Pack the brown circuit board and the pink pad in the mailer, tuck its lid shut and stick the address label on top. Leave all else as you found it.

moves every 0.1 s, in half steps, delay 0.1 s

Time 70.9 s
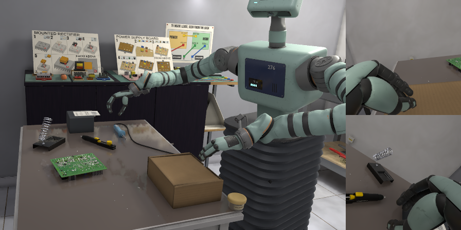C516 R442601600474594476406469482026t513520604i518558605m503559605e523564674 L531599477440573533565520573003t513468605i517452606m504453606e633546446

R464496596510488525500 L494494472523492498500e511502501
R466496597510488525500 L495496475523494498500e511506501
R470496586509488522500 L496498478521494499500
R475496566507492517500 L497498480516496499500
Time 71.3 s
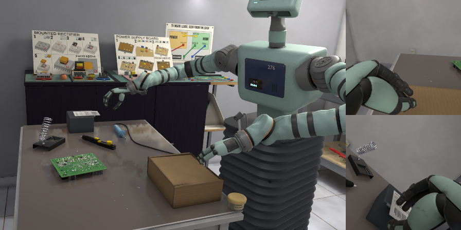C516 R434601619460590480415456472026t513520604i518558605m503559605e529558680 L529598472439567542562507578003t513468605i517452606m504453606e635546446

R485496542503496511500 L497496487509498500500
hold
R501496503
hold
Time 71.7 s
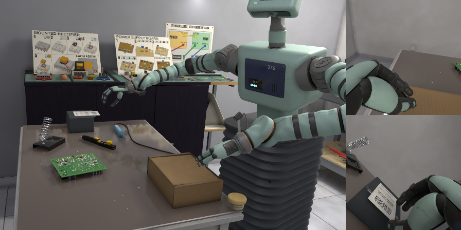C516 R430601629454587481420450467026t513520604i518558605m503559605e530555681 L528598469439564546560501580003t513468605i517452606m504453606e635545446

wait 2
L503498499
R504496497 L504498497
R505496496 L505498498
hold
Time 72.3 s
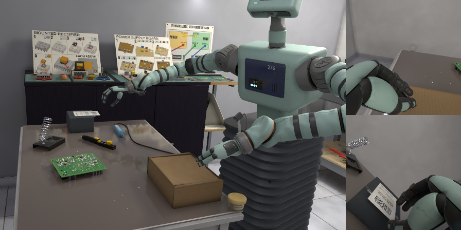C516 R430601629454587481420450467026t513520604i518558605m503559605e530556681 L528598469439564546560501580003t513468605i517452606m504453606e635545446

L503498499
hold
hold
R498502499496500507500
R495508497494500515500
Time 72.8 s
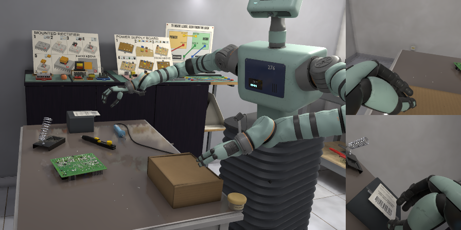C516 R430601629453586480420449467026t513520604i518558605m503559605e530556681 L529598469439564546560501580003t513468605i517452606m504453606e636545446

R492514494490500524500
R490520493487498529500
R488522494485498533500
R487522491485500533500
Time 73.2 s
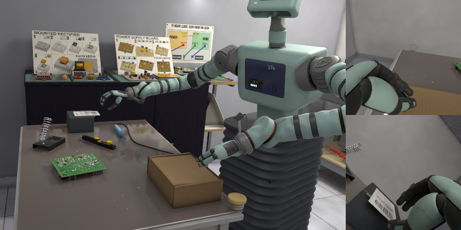C516 R426605627436572472434430472026t513520604i518558605m503559605e536578673 L529598469439564546560501580003t513468605i517452606m504453606e636545446

R481524488490500529500
R476522485490500524500
R472516485493500514500
R472508485
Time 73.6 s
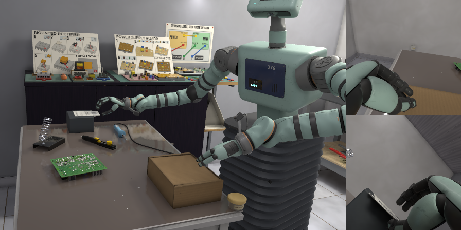C516 R420610624425557467447418477026t513520604i518558605m503559605e534589661 L529598469439564546560501580003t513468605i517452606m504453606e636545446

R484500492
hold
hold
R502496501t500502500i500498500m500497500
